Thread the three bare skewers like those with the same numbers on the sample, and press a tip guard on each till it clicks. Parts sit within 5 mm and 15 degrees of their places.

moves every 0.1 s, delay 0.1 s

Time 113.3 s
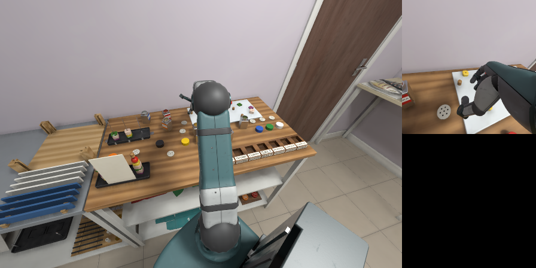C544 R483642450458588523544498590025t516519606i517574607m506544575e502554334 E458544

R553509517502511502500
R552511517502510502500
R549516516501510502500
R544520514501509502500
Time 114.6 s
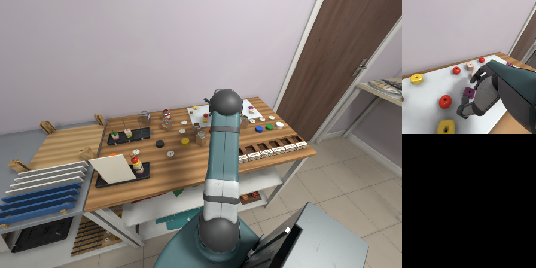C544 R516655462460585535564498577025t516519606i517574607m506544575e514565345 E458544

R505509504
R507516507500501500500
R508520509
R506519506500501500500
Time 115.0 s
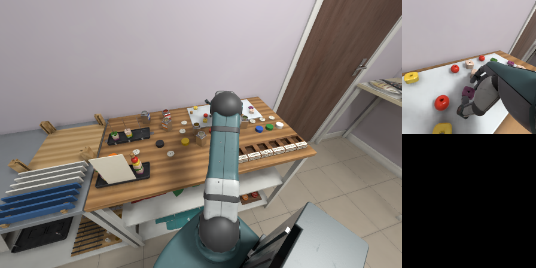C544 R518660464461585535565498576025t516519606i517574607m506544575e515568347 E458544

R503516502t500505500i500495501
R501509500
R500505500t501504500
Rt500502500i501495500
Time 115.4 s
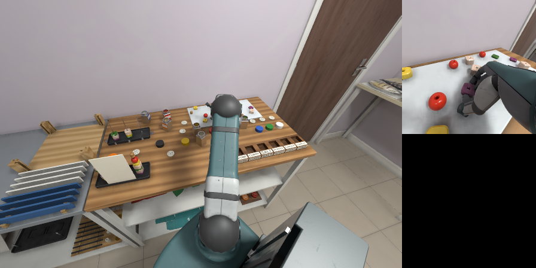C544 R519665465461585536565498576019t517522606i517570608m506544575e516573351 E458544

Ri501495499
Rt500503500i501497499
Rt499500500i500499499m500500499
Rt499502500i500497499m500500497
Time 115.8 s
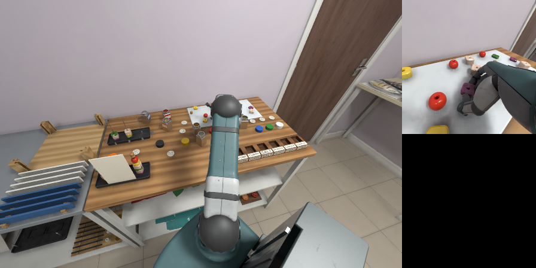C544 R519665465461585535565498576017t518523606i518567608m506544575e516573351 E458544

Rt499503499i500496498
Rm500500497
Rt499504499i501494498m500500497
R501501500m500500497
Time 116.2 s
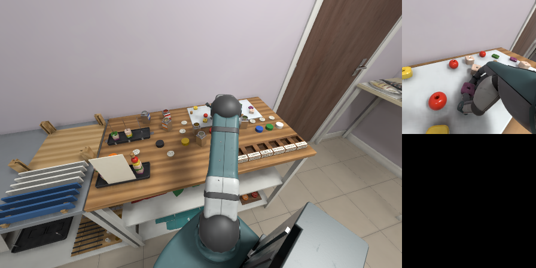C544 R519666465461585535565498576016t518525606i517567607m506544571e516573351 E458544

R500494500m500500497
R499484499t499504499m500500497
R490470496500498500500t500503499i501495499m500500497
R479462492500497500500t500501499i501496499m500500497
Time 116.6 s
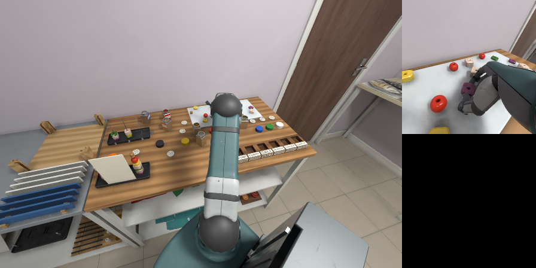C544 R518661464461585535565499576016t517525607i517567608m506544567e515571349 E458544

R467464488500495500500i501497499
R457471484500493500500m500501500
R451477482500492500500m500500502
R448482481500492500500i500496499
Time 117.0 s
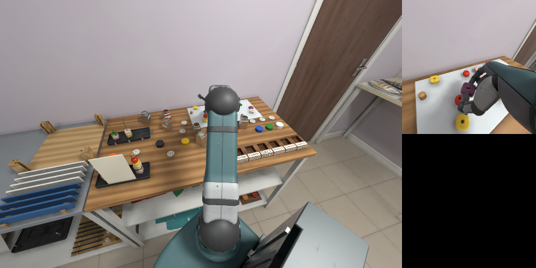C544 R504647459458585532558498581016t518525606i518568608m506544565e510561342 E458544

R447486481500491500500t500502499m500500501
R445489481500491500500i500495498m500500499
R445491480499491500500
R445491480499491500500t500501499i501496499
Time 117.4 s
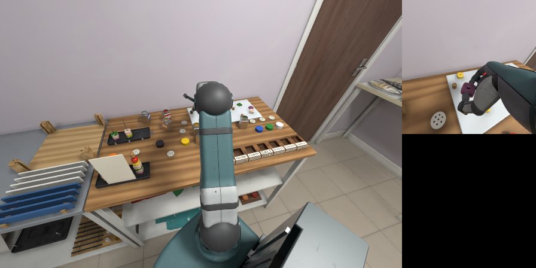C544 R479641449454585526546498589016t518525606i517567608m506544566e502554333 E458544

R445491480500490500500
R444491480500490500500t499501499m500500501
R445491480500491501500
R445491481500491501500
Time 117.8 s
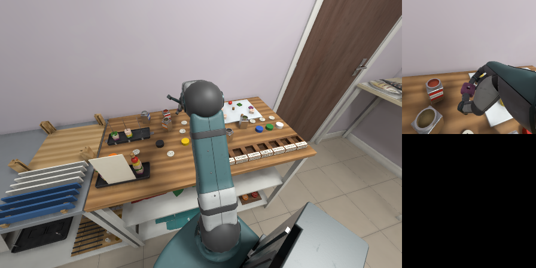C544 R459638442451585520535498594016t518525606i518568608m506544566e497552329 E458544

R445491480500490500500
R445491480500490500500t500501499
R445491480500490500500t500502499
R445491480499490500500i500495498m500500499
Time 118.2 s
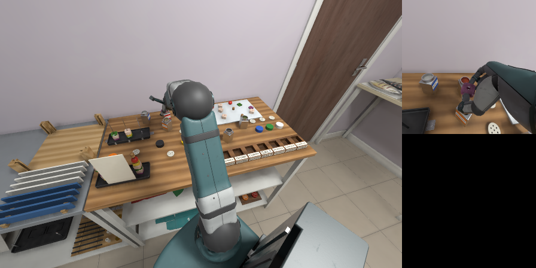C544 R437634433449585513521498598016t517525606i518568608m506544567e491550326 E458544

R445492480499491500500t500503499m500500498
R445491479500491501500i501494498
R445491479500491501500t500504498m500501498
R447492480500491500500m500501498
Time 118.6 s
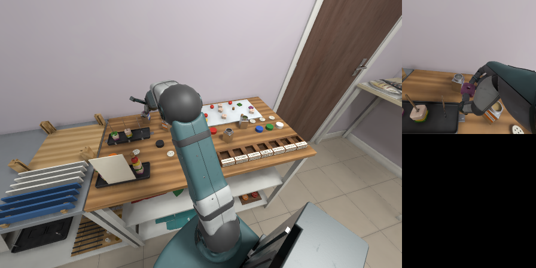C544 R411630423447585504506498600016t517525607i517567608m506544565e482551323 E458544

R450493482500491500500
R455494483500492500500
R462496485500494501500
R469500488500495501500
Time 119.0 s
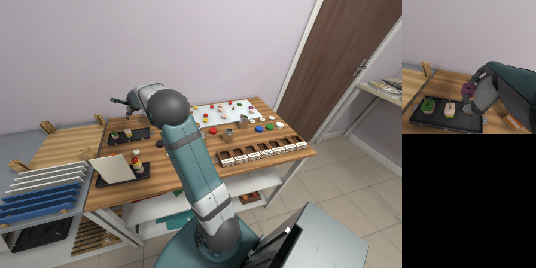C544 R394627417448585499495498600016t518525606i517567608m506545563e477553323 E458544

R478503492t500503498m500500499
R486506494500498500500t500501499i500496499m501500500
R493504497i500497499m500499502
R498502499m500499503
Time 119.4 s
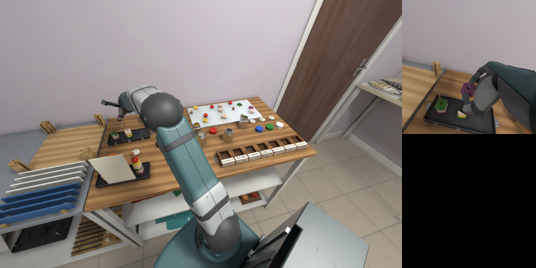C544 R386629413447585496491499600016t518525606i517568608m507545564e472556323 E458544

Rm500499503
R500501500m500500502
hold
hold
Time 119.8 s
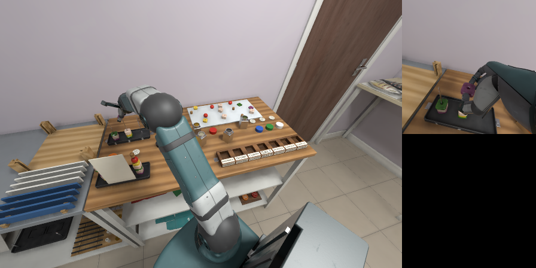C544 R386629413447585496491499600016t518525606i517568608m507544566e472556323 E458544

R500504499
R500508499500500500500
R500510500
R500511500
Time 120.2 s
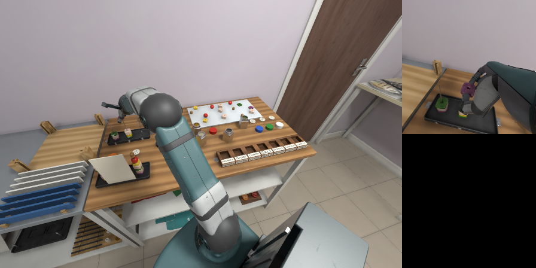C544 R385631413447585496491498600016t518525606i517568608m506544567e472557324 E458544

R500516500500498498500
R500523500501496496500
R500532500501494492500
R500537500501492490500
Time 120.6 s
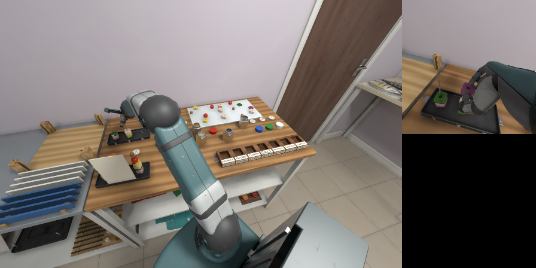C544 R386640413451587495487498599016t518525606i517568608m506544567e470559326 E458544

R500533501502492491500
R500523501502493493500t500501499m500500501
R500512500t500501500i500499500
R500505500t500499500i500501500m500500499
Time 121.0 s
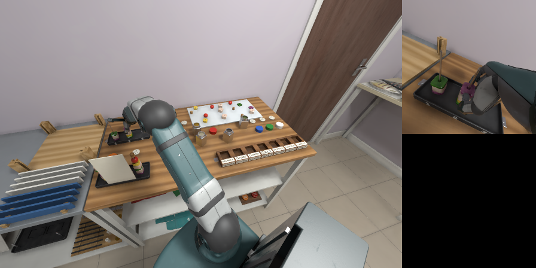C544 R386652413463593492476498597016t518525606i517568608m506544567e467565330 E458544

R500501500500500500500t500496500i500503500m500500499
Rt499494501i499505499
Rt498493500i499507499m500499504
Rt498497500i499505499m500500505
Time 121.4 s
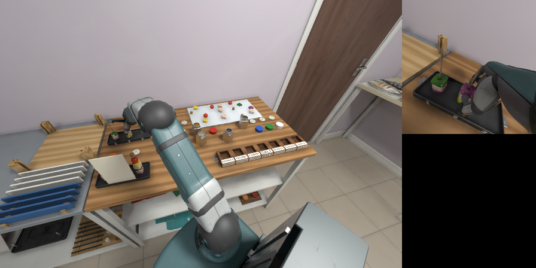C544 R386653413463593492476498597024t517519607i516573608m506544567e466565330 E458544

Ri500502500m500500505
Rt500499504i499503506
Rt502491512i498512514m500500502
Rt501480517i499523516m500500502
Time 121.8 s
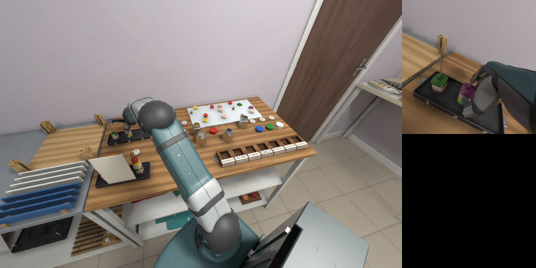C544 R386653413463593492476498597028t516517609i516578612m506544572e466565330 E458544

Rt498475512i500525509
Rt499480505
Rt499488500i501506499m500500501
hold
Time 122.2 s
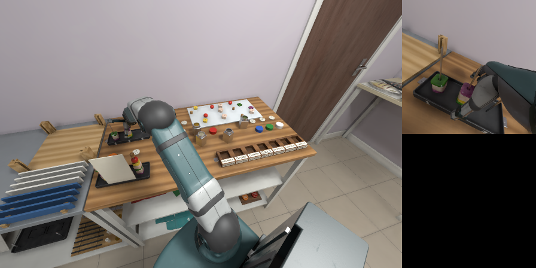C544 R386653413463593492476498597068t516491624i515605624m506544574e466565330 E458544

hold
Rt499499500i500501500
hold
R500499500t500510501i500490502
R500492500t500513502i500488502
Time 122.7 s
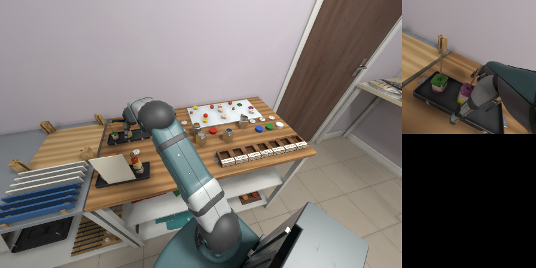C544 R386653413463593492476498597072t515488623i515606624m506544574e466565330 E458544

R500482500t500513501i500486501
R500467500t500509501i500489500
R500456500t500505500i500489500
R500454499i500489500
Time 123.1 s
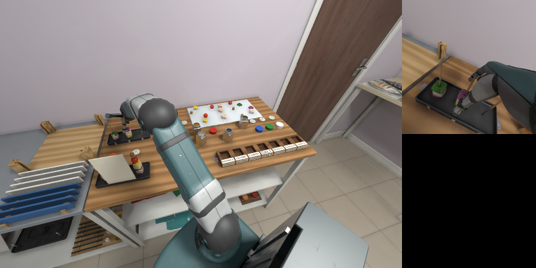C544 R386643413463593492476498597048t515503627i515588626m506544574e468563328 E458544

R502461500t500501498i500490500
R508473502500500499500t500507499i500496500
R518483505500501499500t500510500i500496500
R533494509500503498500t500511500i500498500
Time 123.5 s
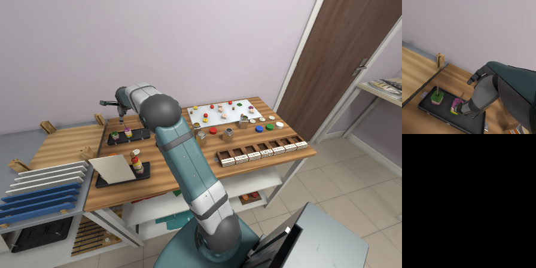C544 R388628414464593493476498597038t515508625i515578626m506544574e471558325 E458544

R547502513500505498500t499500500i500496500
R553507514501506498500t500503500i500493499m500500498
R554508515501506497500t500499500i500499500m499500500
R555509515500506497500t500505499i500497499m500500499
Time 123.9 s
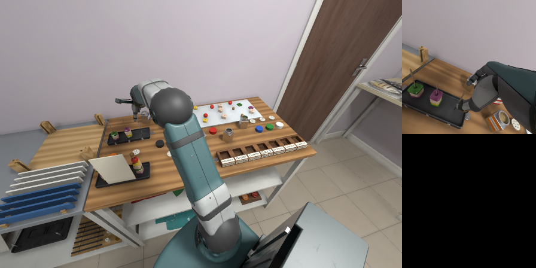C544 R407629419466594496484498599030t515513625i515573625m506544573e479553324 E458544

R556510515500506497500t500504500i500504500m500500501
R556509515500506497500t500503500
R556509516500507497500
R556510516500507497500
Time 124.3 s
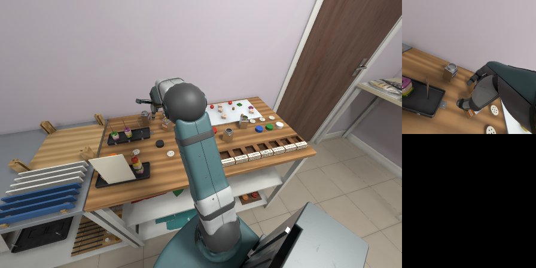C544 R431633425470595500493498600027t515517624i515575625m506544574e486550324 E458544

R556510516500507497500
R556509515500507497500
R556509515500507497500
R556509515500507497500
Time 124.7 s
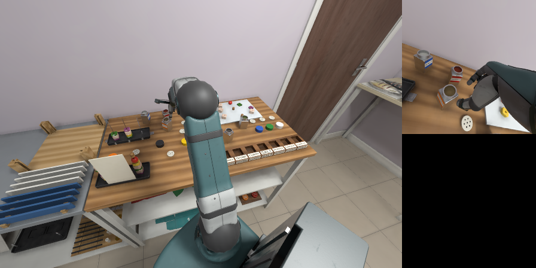C544 R457638433474596503505498600027t515517624i515576625m506544574e495550326 E458544

R556509516499507497500
R556509516499507497500
R556509515500507497500
R556509514500507497500
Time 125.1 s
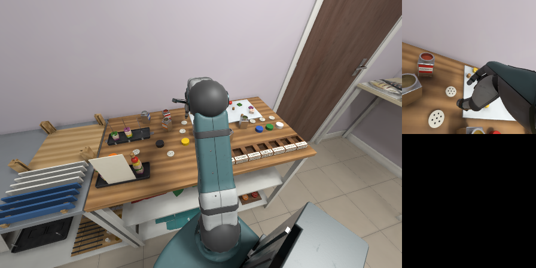C544 R480642439478597505515499599027t515517624i515576625m506544574e501551330 E458544

R557509515499507497500
R557509516499507497500
R556510515499507497500
R556509514499506497500
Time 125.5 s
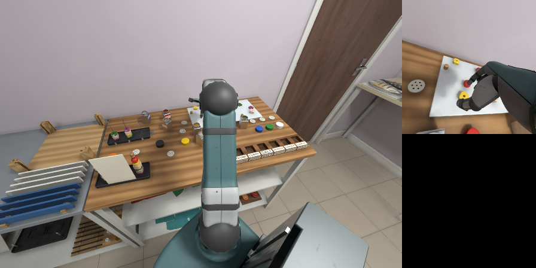C544 R500645445482598505523499597027t515517624i515576625m506544574e507554334 E458544

R556509514499506497500
R554509514499506498500
R551509514500506498500
R542507511500504498500
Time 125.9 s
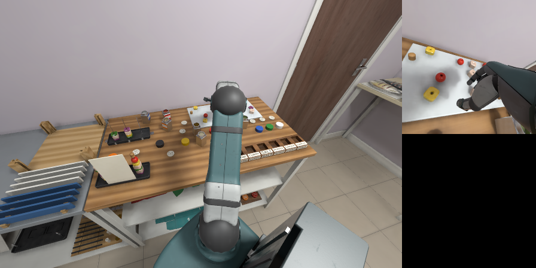C544 R523649452485599505532500595027t515517624i515576625m506544574e514560340 E458544

R531505507500503498500
R517502504
R508501501
R503500500
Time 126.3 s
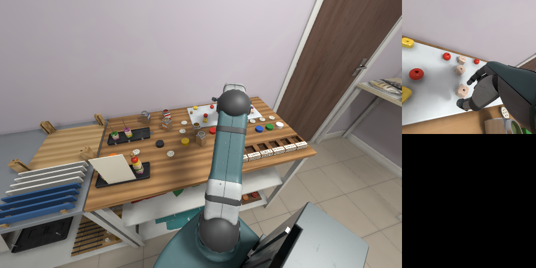C544 R534651454487599505535500594027t515517624i515576625m506544574e519564344 E458544

hold
hold
hold
R501501504
R503504509
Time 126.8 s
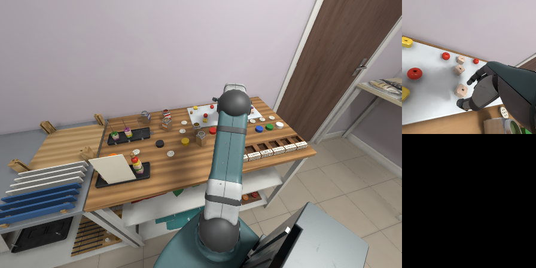C544 R534651455487599505535500594027t515517624i515576625m506544574e520564344 E458544

R504511510499500500500
R503517508t500505500i500496500
R502517505
R501515502t500505500i500496500
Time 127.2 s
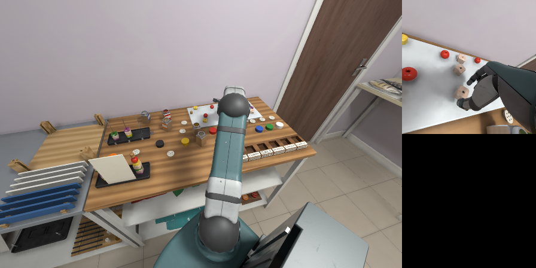C544 R536657458487599504535501594023t515520625i515573625m506544574e521570348 E458544

R500510500t500505500i500496500
Rt500504500i500496500
R500501500t500504500i500496500
Rt500505500i500496500
